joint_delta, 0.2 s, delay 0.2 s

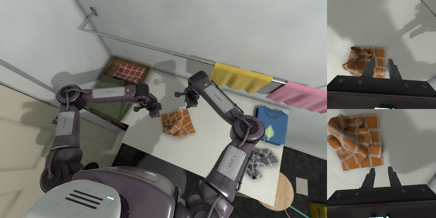R joints 87 26 -103 72 -72 10 22, 550 -123 112, -7 14 -99, 91 41 -1, 33. L joints 85 27 -100 99 -70 -7 91, 459 44 115, 5 -13 -99, 94 34 1, 33. Torso joints 786. Base. Camera 215 -129 988, 29 16 -94, 23 -97 -9

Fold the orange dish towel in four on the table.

R499499500504500499500500 L497506498489507500532500 B500500500
